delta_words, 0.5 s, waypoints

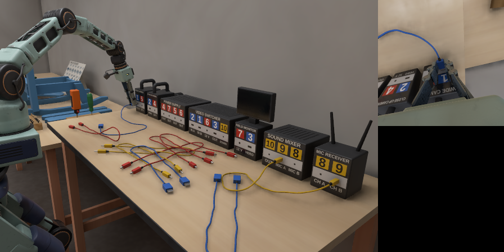R -295 350 1552, 22 96 17, -61 0 80, 20. Base. Camera 415, 0 30 95, 100 0 0

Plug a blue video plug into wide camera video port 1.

R right 17 away 13 tipaway 0 close 20 B500500500
